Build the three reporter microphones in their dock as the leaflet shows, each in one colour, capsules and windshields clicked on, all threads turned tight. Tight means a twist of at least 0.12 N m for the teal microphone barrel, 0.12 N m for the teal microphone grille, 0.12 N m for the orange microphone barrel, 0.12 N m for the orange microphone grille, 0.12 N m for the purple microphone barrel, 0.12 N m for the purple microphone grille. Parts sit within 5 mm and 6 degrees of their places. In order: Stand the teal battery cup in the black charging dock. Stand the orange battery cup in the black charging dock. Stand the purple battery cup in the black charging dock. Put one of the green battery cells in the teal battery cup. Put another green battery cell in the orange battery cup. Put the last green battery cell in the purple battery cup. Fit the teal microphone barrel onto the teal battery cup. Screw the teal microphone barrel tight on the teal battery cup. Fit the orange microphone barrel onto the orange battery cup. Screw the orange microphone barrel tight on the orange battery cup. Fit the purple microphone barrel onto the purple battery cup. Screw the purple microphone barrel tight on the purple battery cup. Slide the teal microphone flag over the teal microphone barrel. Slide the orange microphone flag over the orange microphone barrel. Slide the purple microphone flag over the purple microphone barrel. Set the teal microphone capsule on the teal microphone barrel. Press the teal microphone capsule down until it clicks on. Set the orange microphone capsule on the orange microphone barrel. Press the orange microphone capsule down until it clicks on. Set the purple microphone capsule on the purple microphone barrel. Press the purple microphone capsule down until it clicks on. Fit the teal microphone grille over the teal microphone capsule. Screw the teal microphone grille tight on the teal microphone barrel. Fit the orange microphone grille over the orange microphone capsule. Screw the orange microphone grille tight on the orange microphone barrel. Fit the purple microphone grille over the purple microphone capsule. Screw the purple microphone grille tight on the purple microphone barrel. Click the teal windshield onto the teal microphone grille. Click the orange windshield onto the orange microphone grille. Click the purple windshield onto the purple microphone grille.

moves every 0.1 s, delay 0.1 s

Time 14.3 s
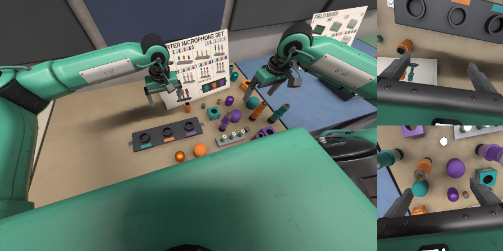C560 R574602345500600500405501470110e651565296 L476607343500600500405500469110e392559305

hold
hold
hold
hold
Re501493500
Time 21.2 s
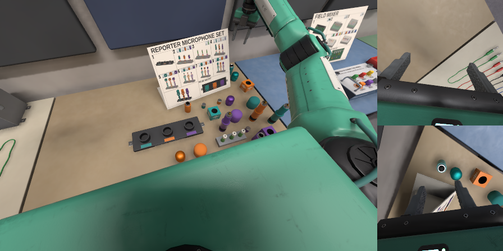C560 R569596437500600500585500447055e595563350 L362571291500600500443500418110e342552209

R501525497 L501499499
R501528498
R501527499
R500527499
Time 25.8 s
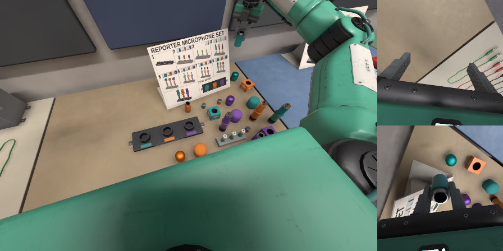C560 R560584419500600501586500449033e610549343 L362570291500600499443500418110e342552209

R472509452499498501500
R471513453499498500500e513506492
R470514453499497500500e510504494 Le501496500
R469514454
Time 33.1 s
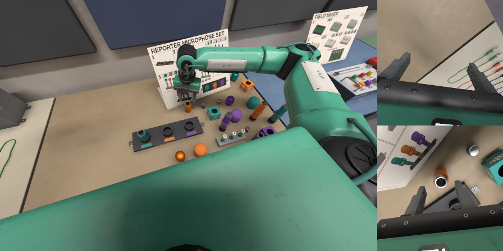C560 R499623356499600500598501479055e593567351 L362571291500600500443500418110e342551208

R501499499
hold
R501502499
R501508499500500499500
R502513498
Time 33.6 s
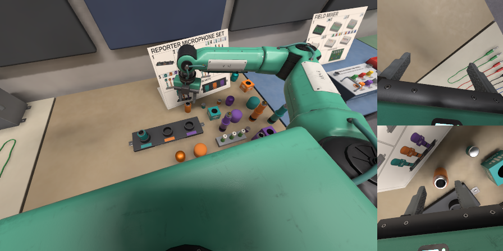C560 R499624356500600500598500478055e592568351 L362571291500600500443500418110e342551208

R502517499e498504500
R502518500e499507499
R501519499e498509499
R501517499
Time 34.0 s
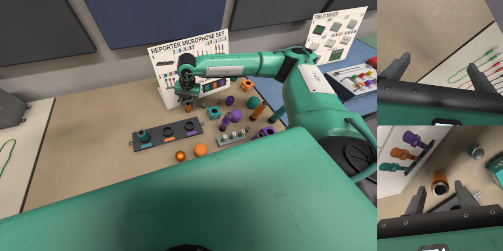C560 R500634356501600500598499478055e592571350 L362571291500600500443500418110e342551208

R501511499
R501505500
hold
hold
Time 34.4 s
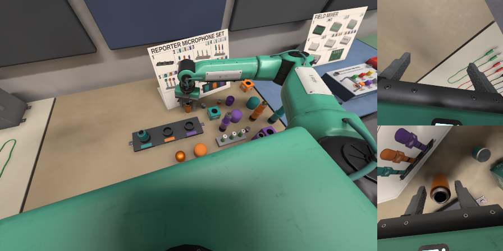C560 R500636356500600500598500478055e592572350 L362571291500600500443500418110e342551208

R501500499500500500469
hold
hold
hold
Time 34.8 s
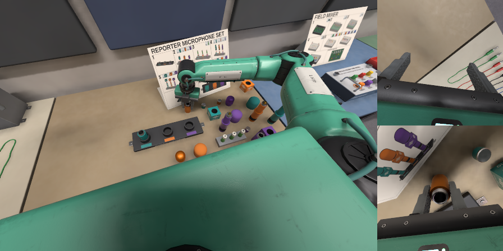C560 R500636356500600500598500478034e592572350 L362571291500600500443500418110e342551208

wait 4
R502499500
hold
hold
hold
R500490498
R498480496
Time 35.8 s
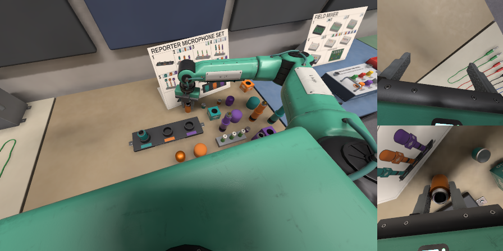C560 R500636356501600500598499478034e592572350 L362571291500600500443500418110e342551208

R492475486500501500500
R485475475500502500500
R478479466500502500500
R474483459500502500500
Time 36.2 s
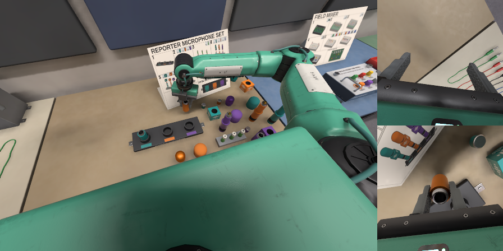C560 R493625347500600500597500476034e586569352 L362571291500600500443500418110e342551208

R472487456500503500500
R472490457500503500500e460499507
R474495459500503500500e460501505
R477501463e464504503
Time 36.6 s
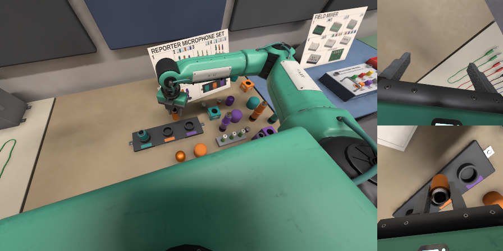C560 R483621330501600501596499472034e570569355 L362571291500600500443500418110e342551208

R484503474500502500500
R491502484
R497501492
hold
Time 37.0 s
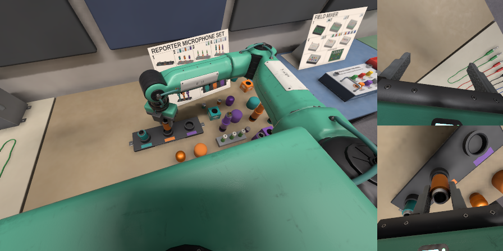C560 R476622320501600500595499470034e561570356 L362571292500600500443500418110e342551208

hold
hold
R501504500499500501500
R500510499
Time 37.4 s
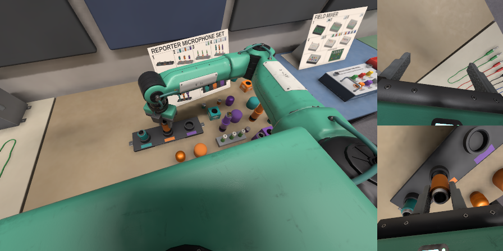C560 R476623320500600499595500470034e562571356 L362571292500600500443500418110e342551208

R501513499500500501500
R501513499
R501513500
R501513500
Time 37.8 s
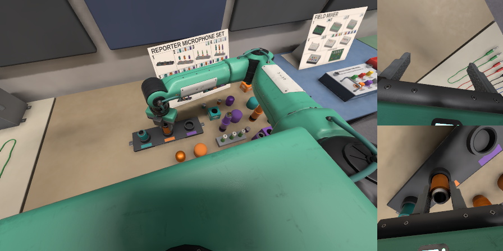C560 R476629320500600499595500470034e562574355 L362571292500600500443500418110e342551208

R501510500
R501506499
hold
hold
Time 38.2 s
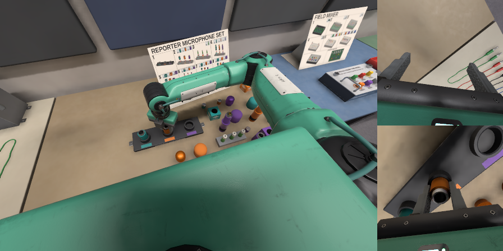C560 R476632320500600500595500470034e562576355 L362571292500600500443500418110e342551208

R501500499500500500515
hold
hold
hold
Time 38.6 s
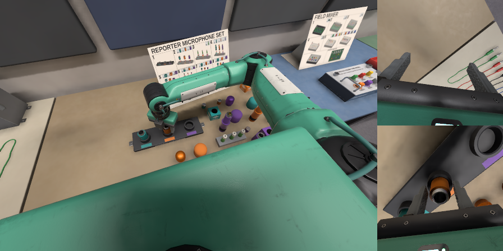C560 R476632320500600500595500470049e562576354 L362571292500600500443500418110e342551208

R501498500
R501492500
R501483499
R501474499
R501470499
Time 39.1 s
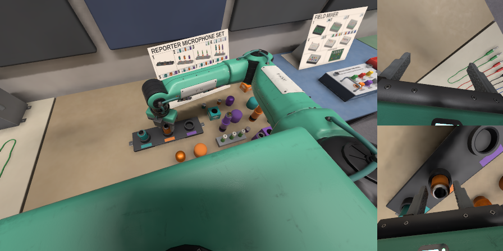C560 R476625320500600500595500470049e562573355 L362571292500600500443500418110e342551208

R501475499
R501485499
R501493500
hold
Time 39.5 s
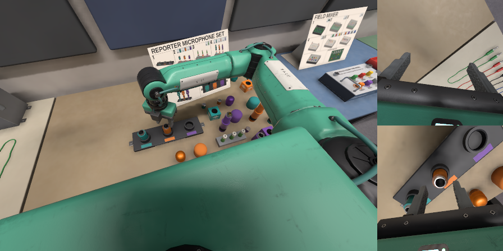C560 R476618320500600500595500470049e562569356 L362571292500600500443500418110e342551208

hold
R501499499
B500500499
B496503490
B490507474
B483512457
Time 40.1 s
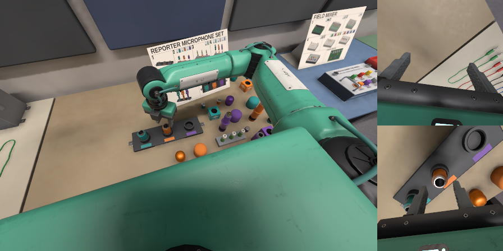C560 R476618320500600500595500470049e563569353 L362571291500600499443500418110e342551209

B479516445
B477518439
B478517441
B481514449
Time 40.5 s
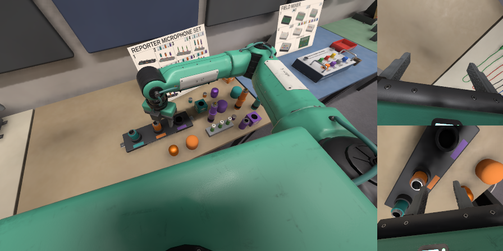C560 R476618320500600500595500470049e561569356 L362571291500600500443500418110e342551208

B486510462
B493505479
hold
hold
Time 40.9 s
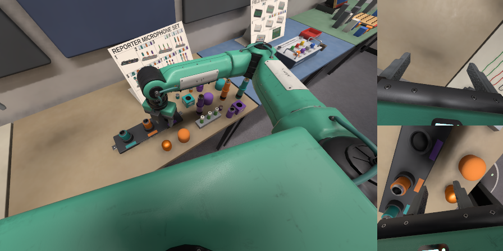C560 R476618320500600500595500470049e561569356 L362571292500600500443500418110e342551209

hold
hold
R503499498500500500506
R511499499500501500500
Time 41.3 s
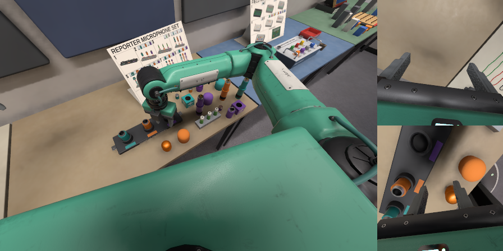C560 R476618320500600500595500470049e562569356 L362571291500600500443500418110e342551208

R522500501500502500500
R537500502500504500500 L502499500
R549499503500506500500
R554499505500506500500
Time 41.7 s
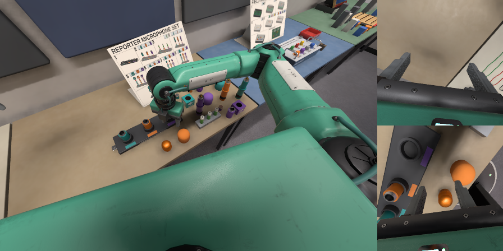C560 R488618321500600500594500466055e578569354 L362571292500600500443500418110e343551208

R554499508500506500500
R552499511500506500500
R552499513500506500500
R552500515500506500500e559493470
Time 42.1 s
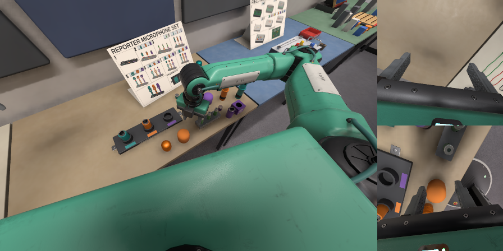C560 R513618326499600500590501456055e605568346 L362571292500600500443500418110e342551208

R551500517499506500500e555490467
R550500519499506500500e552490464
R549500522500507500500
R548501525501507500500
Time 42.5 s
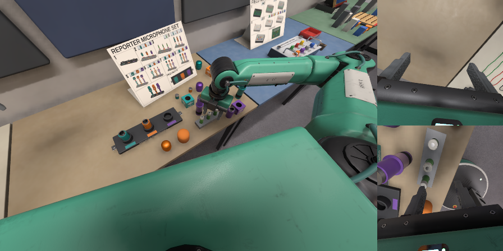C560 R532618334499600500586500449055e628564330 L362571292500600500443500418110e342551208

R546504526500506499500
R542507525500505499500
R535509523501504500500
R525507517501503500500
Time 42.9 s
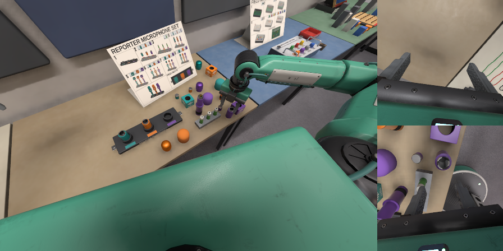C560 R553622347500600500581500441055e641562316 L362571292500600500443500418110e342551208

R515504511500502500500
R507501505
hold
hold
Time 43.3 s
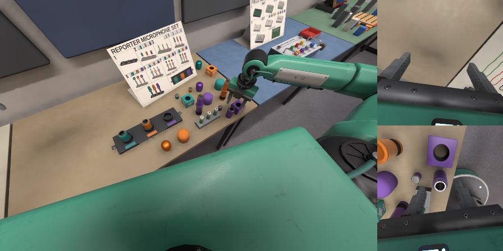C560 R557623350500600500580500440055e643562313 L362571292500600499443500418110e342551208

hold
R500500499
hold
R499500499
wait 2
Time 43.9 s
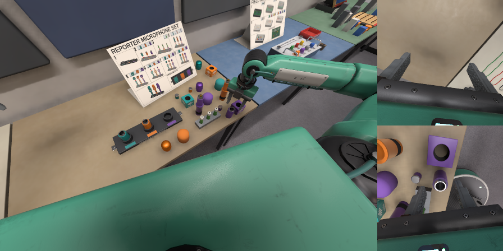C560 R557623350500600500580500440055e642562314 L362571292500600500443500418110e342551208

hold
R498506497
R496512495501501499500
R498516496
R500517498500500500500
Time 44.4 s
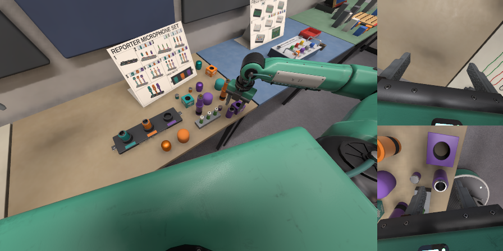C560 R555627349501600500579500439055e641563315 L362571292500600500443500418110e342551208

R501518499
R501518499
R500513499
R500507500e498499503
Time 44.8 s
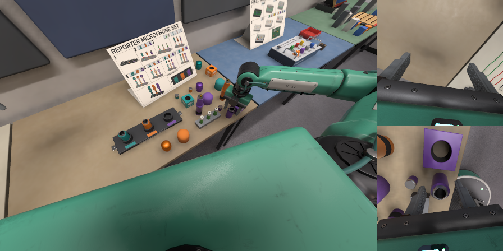C560 R555635348500600500579500439055e641565315 L362571292500600500443500418110e342551208

hold
hold
hold
R501499499500500500469
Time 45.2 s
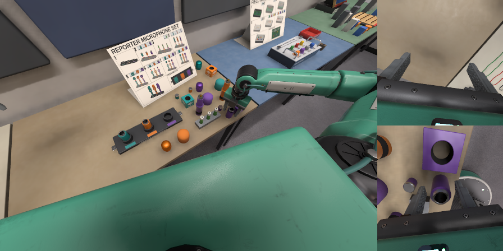C560 R555636349500600500579500439055e641565316 L362571292500600500443500418110e342551208

hold
hold
hold
hold
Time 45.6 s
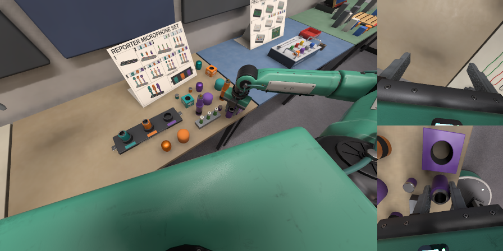C560 R556636349500600500579500439033e641565315 L362571292500600500443500418110e342551208

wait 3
R501499499
hold
hold
R499489499
R497477498
R490464495
R482456492500499500500
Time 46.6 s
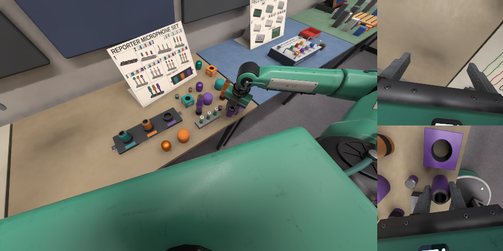C560 R554627348500600500579500439033e640563316 L362571292500600499443500418110e342551208

R474455489
R468460488500499500500
R460471487500499500500e469493535
R453483486500499500500
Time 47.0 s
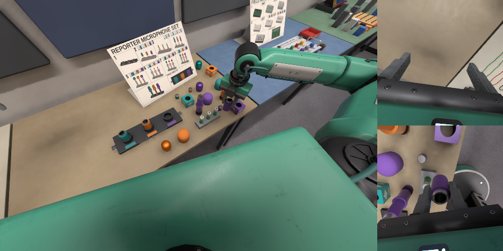C560 R540610343500600501580500440033e631560327 L362571292500600499443500418110e342551208

R450490487500498500500
R448494489500498500500
R448502492
R449510495500499500500
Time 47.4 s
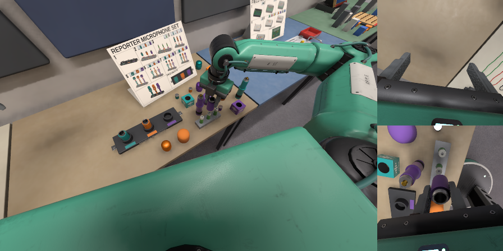C560 R520607338501600501581500442033e609561344 L362571292500600499443500418110e342551208

R450515498500498501500
R450516501500498501500e448509519
R450516504e448507516
R451516506501499501500
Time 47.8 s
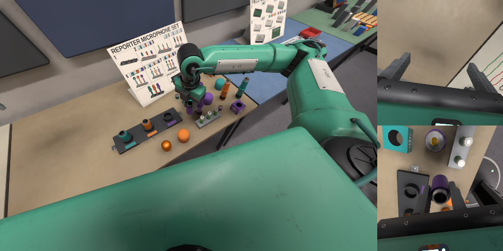C560 R494615338501600499583499444033e585566353 L362572292500600500443500418110e342551208

R454515508501498501500
R460512509
R472509508
R484505505
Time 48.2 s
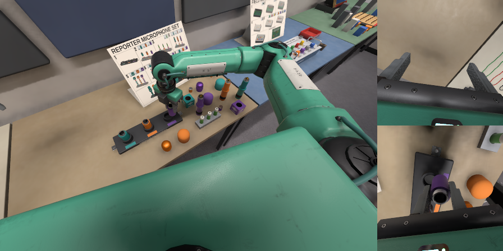C560 R478620341501600500584499445033e568569355 L362571291500600500443500418110e343551208

R494502502
hold
R502499500
hold
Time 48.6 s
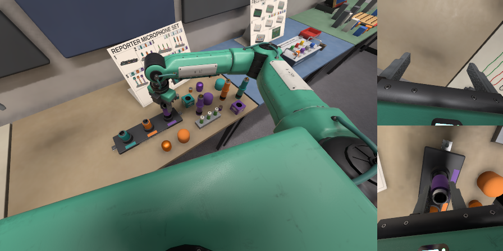C560 R475622342500600500584500445033e567569356 L362571291500600500443500418110e342551208

hold
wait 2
R502499500
hold
hold
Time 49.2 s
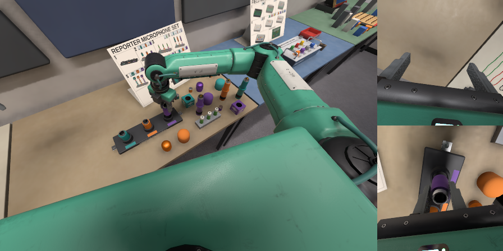C560 R475622342500600500584500445033e567569355 L362571292500600500443500418110e342551208

hold
R501504498
R500510498500499500500
R500513498
R501513499
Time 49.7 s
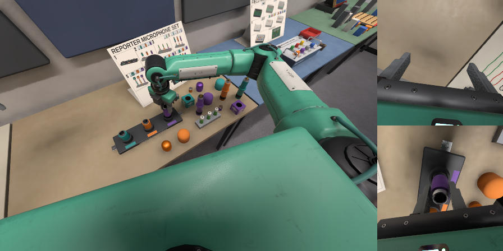C560 R475625341500600500584500446033e567571355 L362571292500600500443500418110e342551208

R501513500
R501513500
R501510499
R501506499
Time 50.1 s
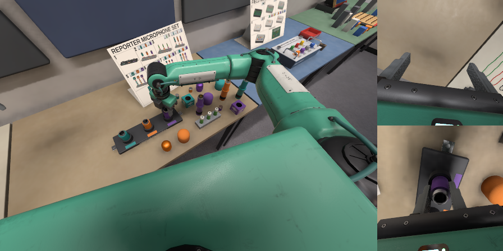C560 R475631341500600500584500446033e567574355 L362571291500600500443500418110e342551208

hold
hold
R501499499
hold
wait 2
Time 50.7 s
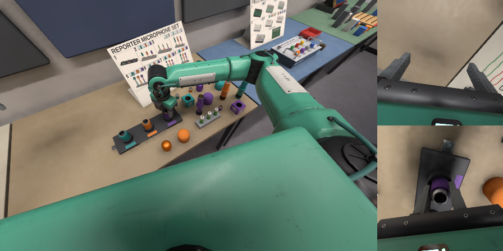C560 R474632341500600500584500446033e567574355 L362571292500600499443500418110e342551208

R501499500500500500515
hold
hold
hold
R501496499
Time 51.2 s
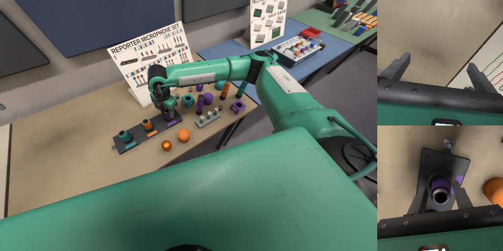C560 R474632341500600500584500446048e566574355 L362571292500600500443500418110e342551208

R502488499
R502478499501500500489
R504468499
R510467497500500500500
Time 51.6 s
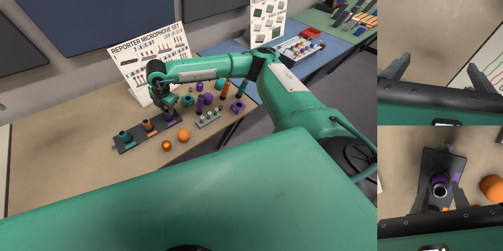C560 R476621341500600501584500446037e567570355 L362571292500600500443500418110e342551208

R522476495499499500500
R535489494499498500500
R545497493500497500500
R551502491500497500500
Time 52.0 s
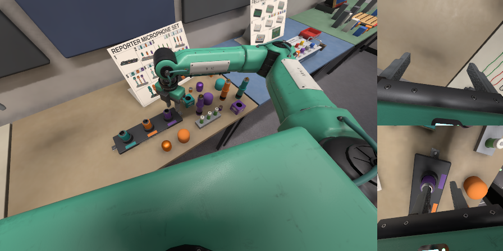C560 R489617339500600500586500448037e580567354 L362571292500600500443500418110e342551208

R552506490500497500500
R550508491499497500500
R546507492499497500500
R538506493500497500500e537496483
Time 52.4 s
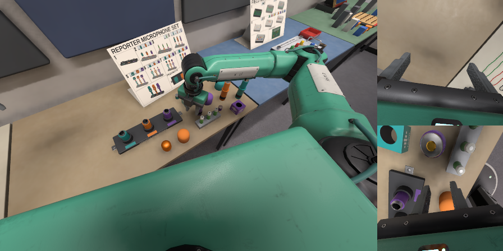C560 R512620336500600500588501453037e602568347 L362571292500600500443500418110e342551208

R526504495e524495488
R515502497e514500492
R507500498
hold
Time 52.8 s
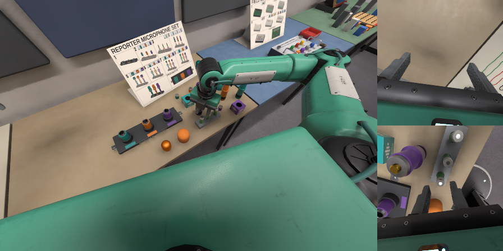C560 R518621335500600501589500454037e610567343 L362571292500600500443500418110e342551208

hold
hold
hold
R500506500
R500512500499500500500
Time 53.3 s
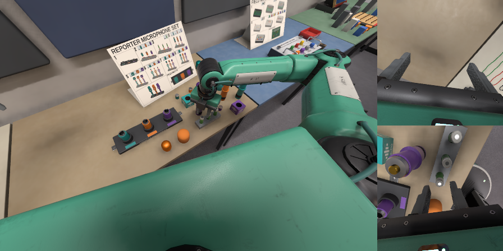C560 R517622335500600501589500454037e610568343 L362571292500600500443500418110e342551208

R500514499
R500513499
R501511499
R501507499
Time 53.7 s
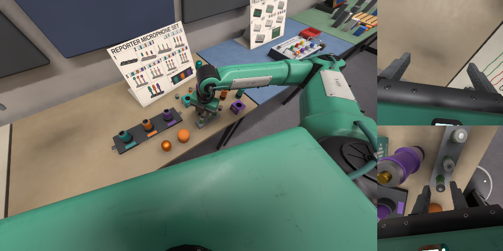C560 R517628335500600499589500454037e610571342 L362571292500600500443500418110e342551208

hold
hold
R501499499500500500471
hold
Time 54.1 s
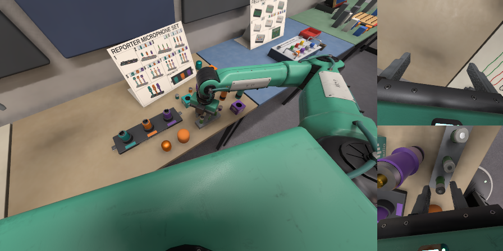C560 R517629335500600499589500454029e610571342 L362571292500600500443500418110e342551208

hold
hold
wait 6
R500490499
R499481499
